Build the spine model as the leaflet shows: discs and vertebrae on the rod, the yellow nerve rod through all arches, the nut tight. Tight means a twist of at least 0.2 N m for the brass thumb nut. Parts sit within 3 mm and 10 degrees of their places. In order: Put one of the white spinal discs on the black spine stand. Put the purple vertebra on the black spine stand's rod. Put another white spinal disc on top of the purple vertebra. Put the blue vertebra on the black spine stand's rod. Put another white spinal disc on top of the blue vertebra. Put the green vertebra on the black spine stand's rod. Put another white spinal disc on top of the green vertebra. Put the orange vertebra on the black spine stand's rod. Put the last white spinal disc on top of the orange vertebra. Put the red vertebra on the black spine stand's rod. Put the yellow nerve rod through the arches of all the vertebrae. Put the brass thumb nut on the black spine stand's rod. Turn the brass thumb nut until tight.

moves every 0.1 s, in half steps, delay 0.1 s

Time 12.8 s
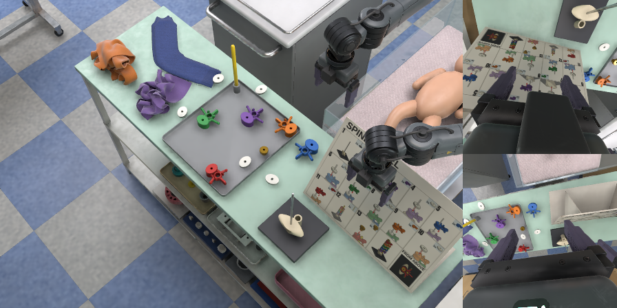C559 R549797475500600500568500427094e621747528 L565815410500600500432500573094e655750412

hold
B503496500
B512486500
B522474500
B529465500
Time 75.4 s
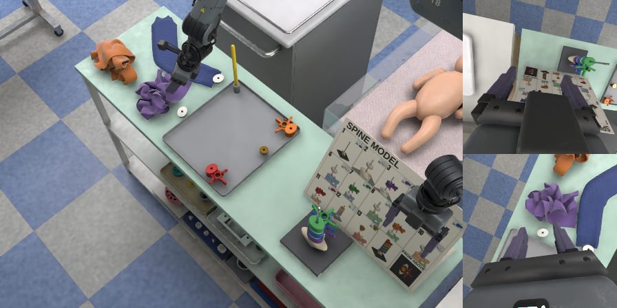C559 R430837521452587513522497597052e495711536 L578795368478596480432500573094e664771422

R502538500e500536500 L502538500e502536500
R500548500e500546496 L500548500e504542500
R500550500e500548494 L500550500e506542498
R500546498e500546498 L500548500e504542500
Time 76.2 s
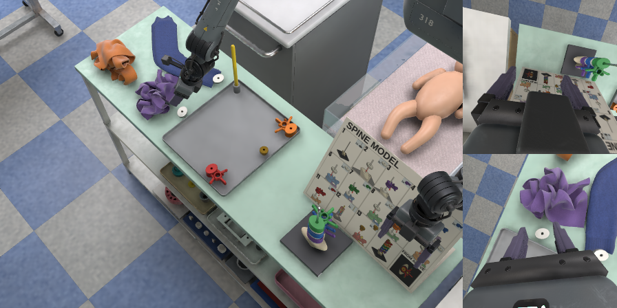C559 R430854521452587513522497597052e495729535 L578813368478596480432500573094e665787422

R500540500e500538502 L500538500e500542500
R500528500e500530508 L500528500e494542502
R500514502e500516508 L500514500e494526504
Le498508502
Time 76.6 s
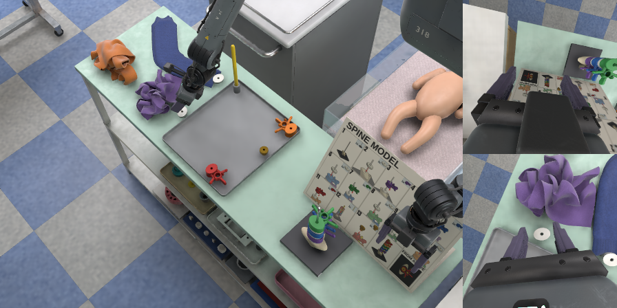C559 R430862521452587514522497597052e495737536 L579821368478596480432500573094e664796422

R498500498
hold
hold
R502516502496532502508
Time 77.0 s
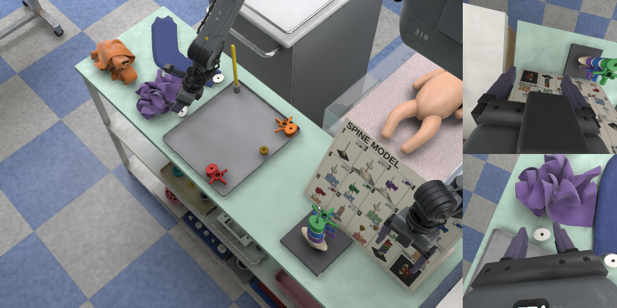C559 R430863521452587513522497597052e495738536 L579821368478596480432500573094e664797422

R504530502494558504500
R506536496496542502500
R504534500500516502500
R500528504
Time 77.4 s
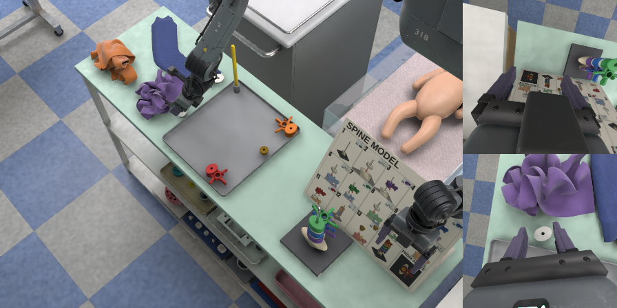C559 R430868521456587523548500588052e495744529 L579821368479596480432500573094e664797422

R500524500500500500461
R500518498
R500512500
R500506500
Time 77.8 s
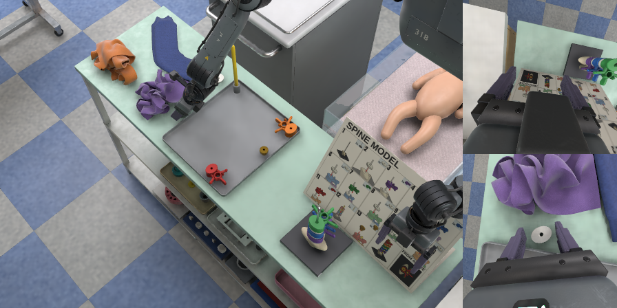C559 R430873522456586524549500587060e497749525 L579821368479596480432500573094e664797422

hold
hold
hold
hold
R500486500
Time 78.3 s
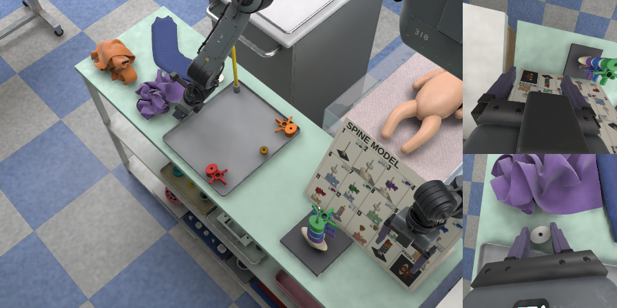C559 R430874521456586524549500587042e497750525 L579821368478596480432500573094e664797422

R502470498
R511452485500496498500
R526442464500492498500
R545444441500488498500e490446531
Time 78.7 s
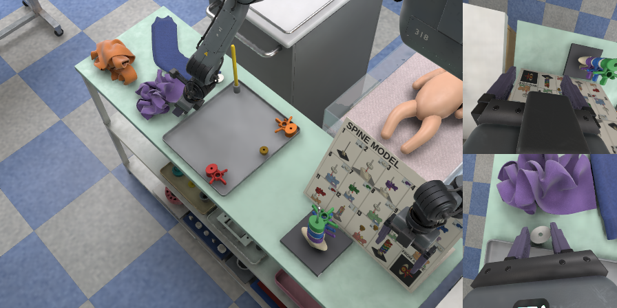C559 R431868520456587524548500588042e495744529 L578821368478596480432500573094e664797422

R560450420498482496500e491456519
R569454406500478494500
R573456402500478494500
R572458400500478496500 L500500500
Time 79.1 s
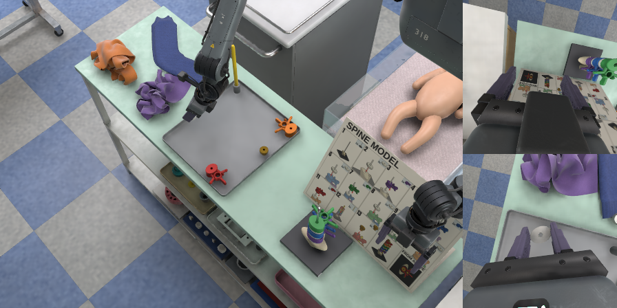C559 R443856504456588518536500593042e494734535 L578821368478596480432500573094e664797422

R573458402500478498500
R575458402498478498500
R575458402498478498500e488494465
R573458402500478498500e485496449
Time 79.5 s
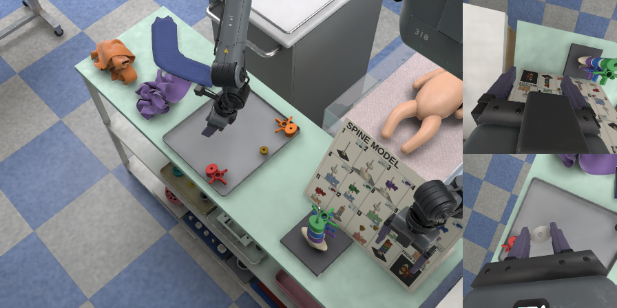C559 R460846482455589509520500598042e492732532 L578821368478596480432500573094e664797422

R571458402500478498500e487500441
R573458402500478498500e488502433
R573458404500478500500e490502424
R573456402500478500500
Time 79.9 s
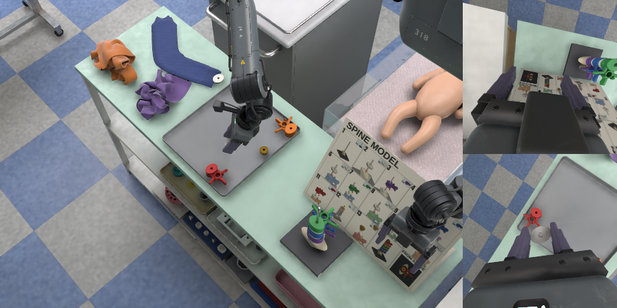C559 R476837461455589501503501600042e489732520 L578821368479596480432500573094e664797422

R573456402500478500500
R573458402500478502500e500494398
R573458402500478502500e505466378
R574456400500478502500e512434361
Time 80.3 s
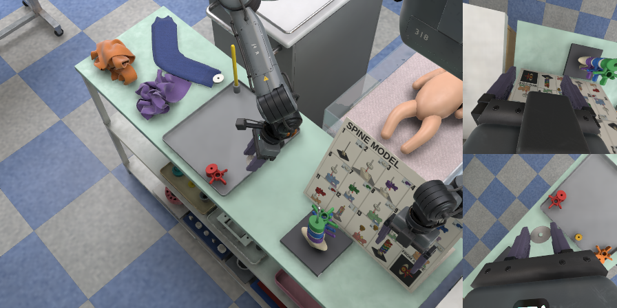C559 R492827439455589493486501599042e489732500 L578821368479596480432500573094e664797422

R573454402500478502500e528420360
R571456404500478504500e541422367
R571456406500478504500e554438387
R571458408498480504500e560444398
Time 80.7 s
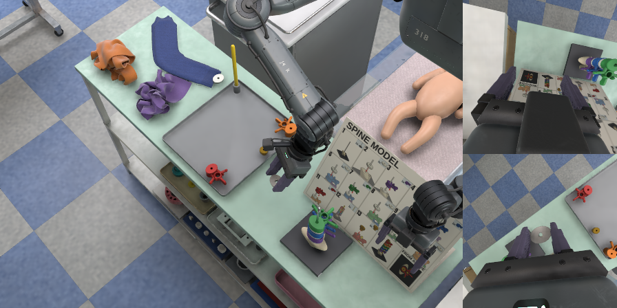C559 R510816415455588484467500594042e498713464 L578821368479596480432500573094e664797422

R565462416498480502500e555458419
R546472437500486502500e541476448
R528482462500492502500e528480468
R515490481498494500500e519478481
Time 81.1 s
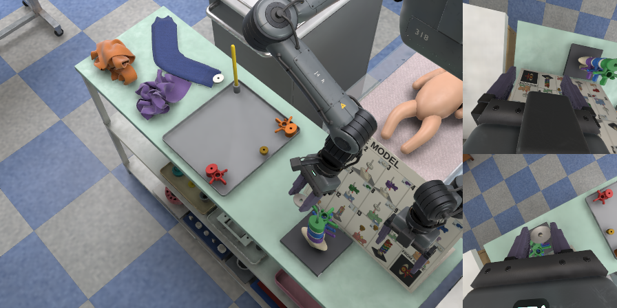C559 R522809399455587478456500590042e508706451 L579821368479596480432500573094e664797422

R506496492e511484489
Re508490494
R500500500500500500500
R500500500
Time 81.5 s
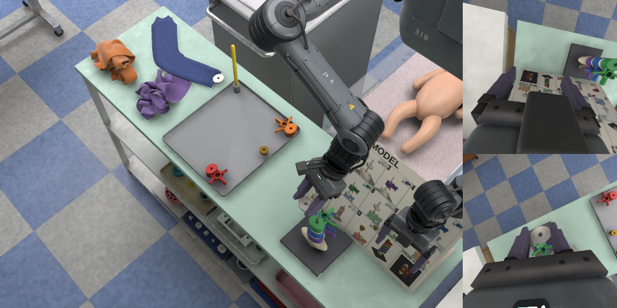C559 R523808397456586476454501589042e509704450 L578821368479596480432500573094e664797422

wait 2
R512500499
R526500499
R536502498502502500500
R540506498e534494468
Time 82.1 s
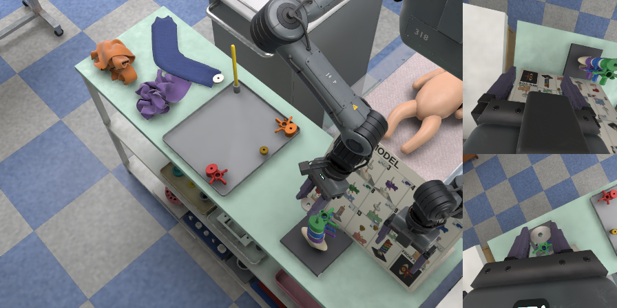C559 R526808397456586476454501589042e510704449 L578821368478596480432500573094e664797422

R528510500e529494474
R512514501
R502524502
R500538500
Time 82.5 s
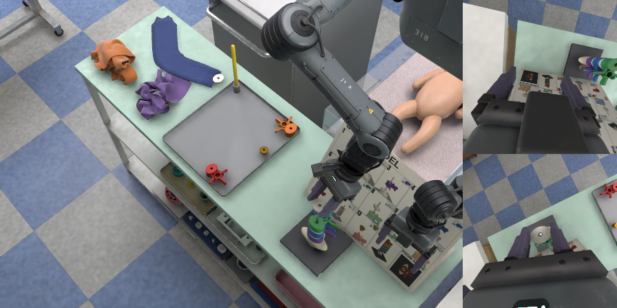C559 R532810397455587477455500589042e515704444 L579821368479596480432500573094e664797422

R502562500
R502578500
R500574500
R500562500
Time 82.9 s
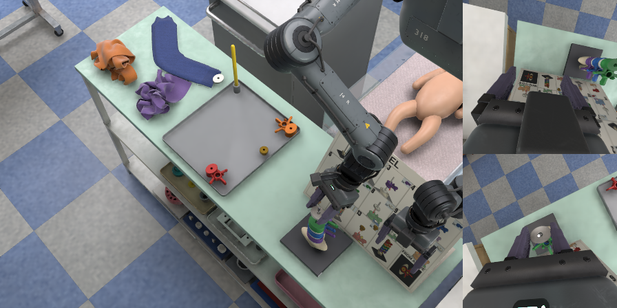C559 R532823397455587478455500589042e517714442 L578821368479596480432500573094e664797422

R500540500
R500518500498500500514
R500506500500500500509
R500502502500500500500
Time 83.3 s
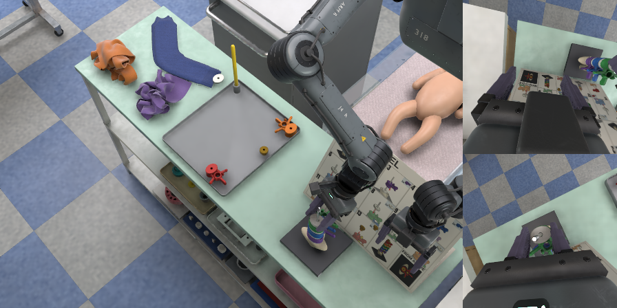C559 R532832397455586477455500589042e518721441 L579821368478596480432500573094e664797422

hold
hold
hold
hold
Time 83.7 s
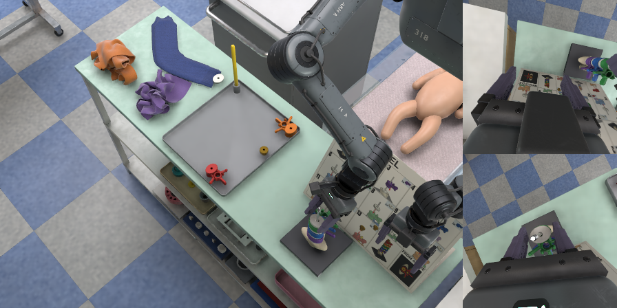C559 R532832397455586477455500589051e518721441 L578821368478596480432500573094e664797422

hold
R510494505
R523486513
R535478524502496500500
R540476540506492500500
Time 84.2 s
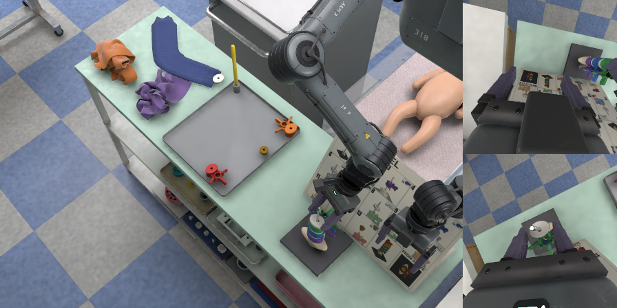C559 R536829400456587477454500589051e519720440 L579821368478596480432500573094e664797422

R526486563514478499500
R503500584524464499465
R478516603530452498500
R466528614534444496500e415510583
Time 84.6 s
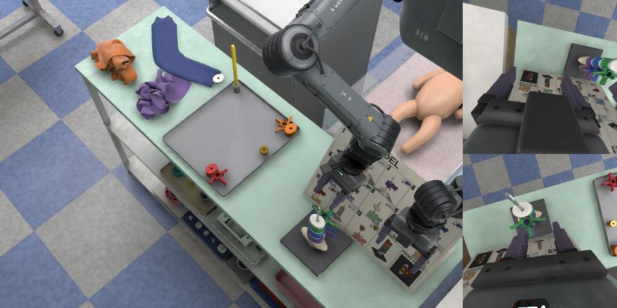C559 R539828414460590480437489577051e516717443 L579821368478596480432500573094e664797422

R461534618532442494500e401542626
R461538620530442492500e401558660
R465542618528440492500e422558673
R465544616526440493500e445532659
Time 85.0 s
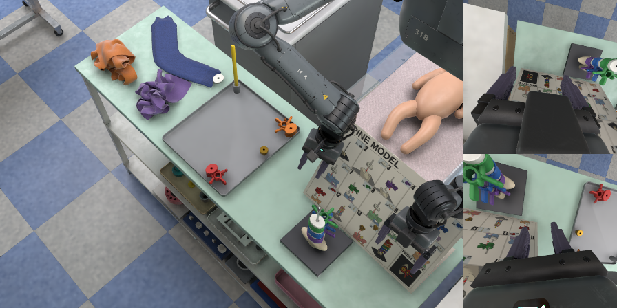C559 R531836440472595487410479539036e496724468 L578821368478596480432500573094e664797422

R464544614522444491500
R466544610520444491500e476494634
R468544608517444489500e492508649
R472546610515444489500e509520664
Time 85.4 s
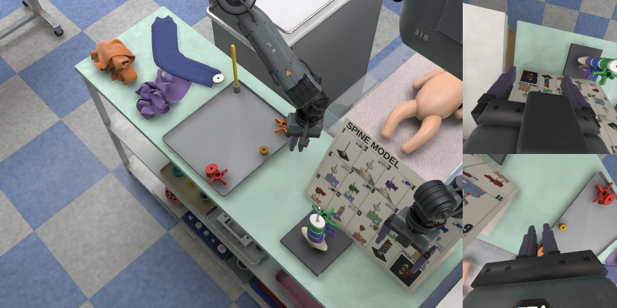C559 R523846465483598493402482494016e488727500 L578821368478596480432500573094e664797422

R470546614513444489500e527520659
R469546616513442487500e538514642
R470544612511444487500e543510620
R474540606509446487500e542506596
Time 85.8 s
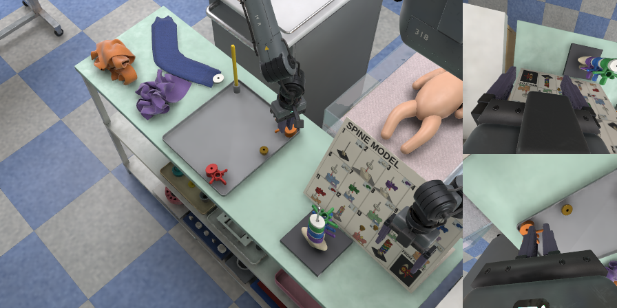C559 R516856490493600499412494453016e493731533 L578821368478596480432500573094e664797422

R481530581507458490500e529502558
R487520553506474492500e514498527
R491510527502486496500
R497504512500492498500
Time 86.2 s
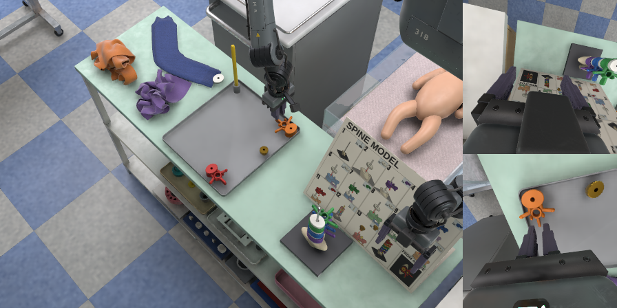C559 R512862506500600503428502431016e499732548 L578821368478596480432500573094e664797422

hold
hold
hold
hold
R502512500
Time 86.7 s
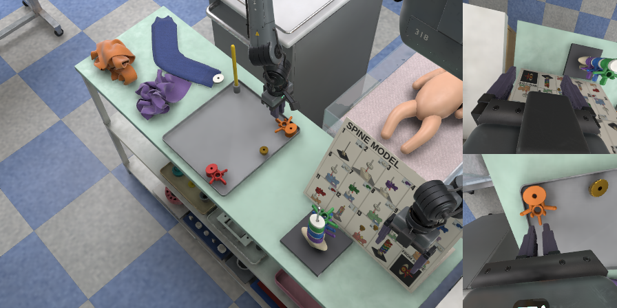C559 R512862506501600503429502430016e499732548 L578821368478596480432500573094e664797422

R502524498502502500500
R502532498
R500536498
R502532502
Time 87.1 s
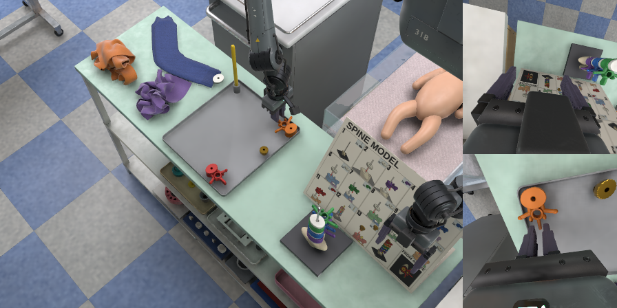C559 R513869506501600504428503430016e498736544 L578821368478596480432500573094e664797422

R500524500500500498484
R500518500
R498512498
hold
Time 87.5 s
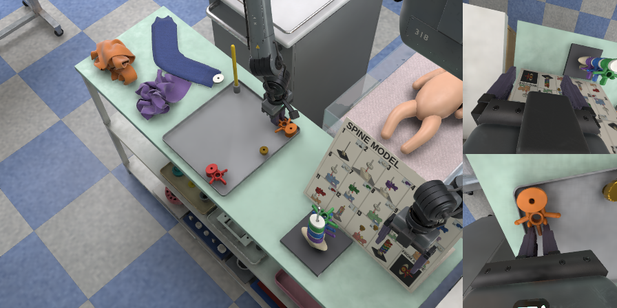C559 R513873506502600504428504430014e498738542 L578821368478596480432500573094e664797422

R500502500
hold
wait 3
R500486500
R502468498
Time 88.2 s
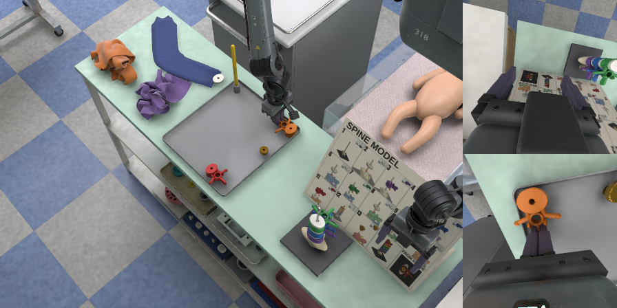C559 R513873506502600503428504430006e498739541 L578821368478596480432500573094e664797422

R505448482500510502500
R510434461500520502500
R518430431500534500500
R525432408500546500500
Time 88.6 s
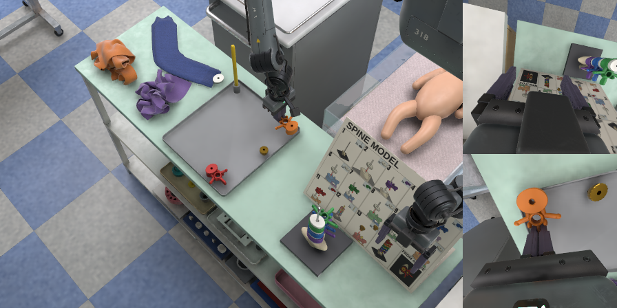C559 R514863502501600503423503436006e498734545 L578821368478596480432500573094e664797422

R528434396500552502500e474504439
R528434392500554502500e470502424
R528434392500554502500
R528436392500556502500
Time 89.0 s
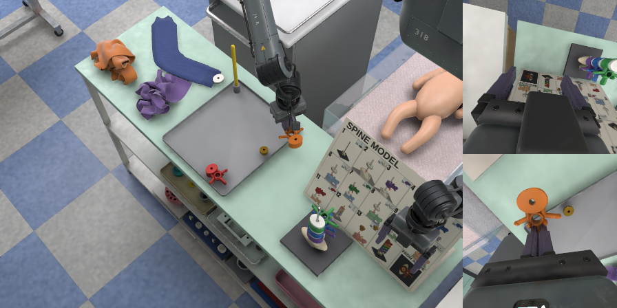C559 R520846478501600502404501473006e492734529 L579821368479596480432500573094e664797422

R530436390500556502500
R530436392500556502500
R530436390498556502500e489476380
R530436390498558500500e493446372
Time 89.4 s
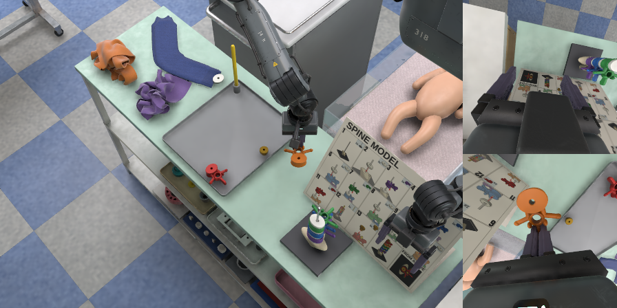C559 R526833457500600502400500510006e489735512 L578821368479596480432500573094e664797422

R528436392500558500500e503426370
R528436394500556500500e515420377
R528438396498552500500e526436392
R525442406498548500500e529442412 Le498500502
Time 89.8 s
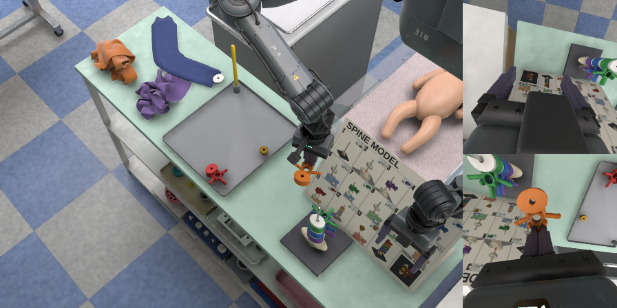C559 R532819433500600501414500550006e490720484 L578821368479596480432500573094e664797422

R518458431498536500500e525456440
R512474457498522500500
R507488480500512500500
R501494490
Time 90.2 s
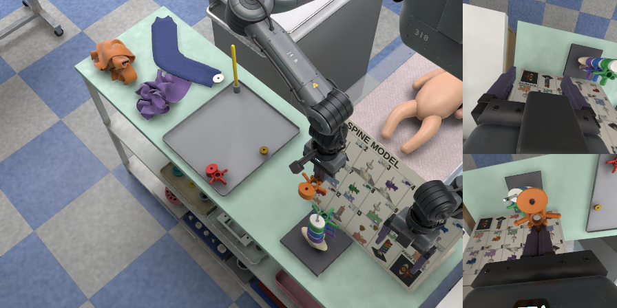C559 R537810417500600500431500572006e495711470 L578821368479596480432500573094e664798422

R500498496500502500500
hold
hold
R508500492
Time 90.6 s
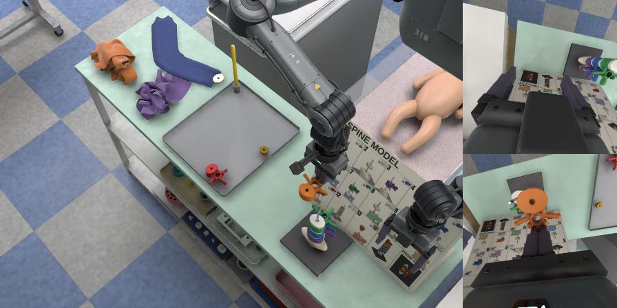C559 R537809416500600500433500574006e495711469 L578821368478596480432500573094e664798423

R519500481
R528500468
R534502462
R528506470
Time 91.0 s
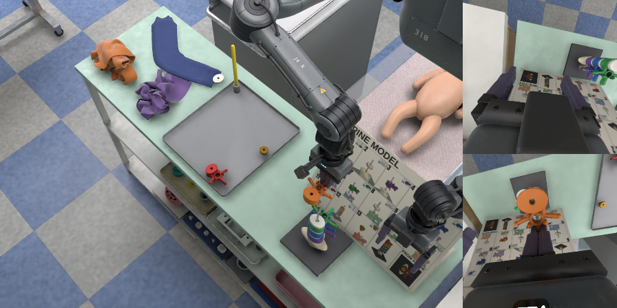C559 R540809412500600500433500574006e498712464 L578821368479596480432500573094e664798422

R517510483
R506518492
R502528498
R500550500
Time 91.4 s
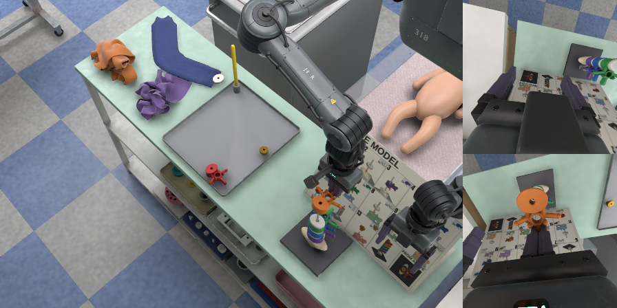C559 R545811407500600500432500574006e501714459 L578821368479596480432500573094e664798422

R500570500
R500574500
R500562500
R500540500
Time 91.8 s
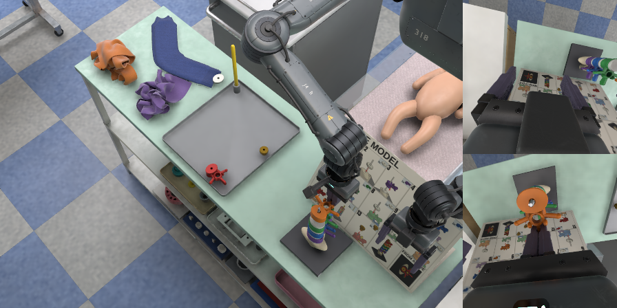C559 R545827407500600501433500574006e503725457 L579821368479596480432500573094e664798422

R500520500498500500514
R500508500500500500513
hold
hold
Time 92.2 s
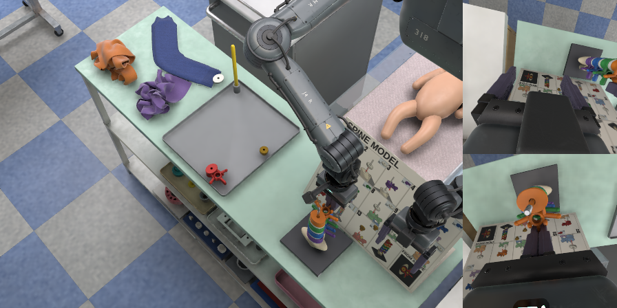C559 R545831407500600500433500574006e504726457 L578821368478596480432500573094e664797423

R500502502500500500500
hold
hold
hold
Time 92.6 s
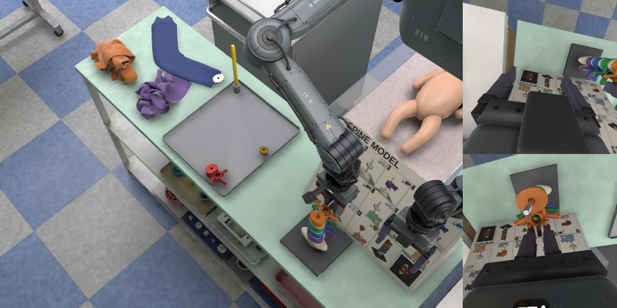C559 R545831407500600500433500574019e504726457 L578821368478596480432500573094e664798423

R508488508e500488498
R517474519500502500500
R520458541498510500500
R514450563498518498534
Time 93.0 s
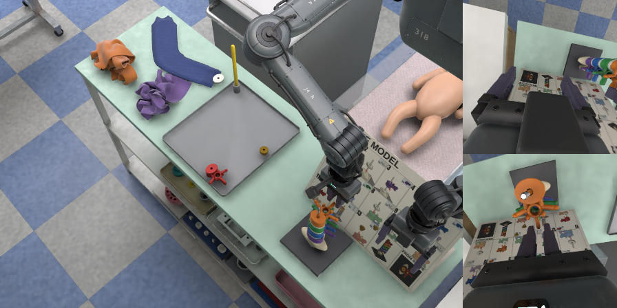C559 R547827410500600500434500575019e503724457 L579821368478596480432500573094e664797422

R485458587498526496500
R453472597498532496500
R428488600498530496500e447484627
R415502597498526496500e456484641
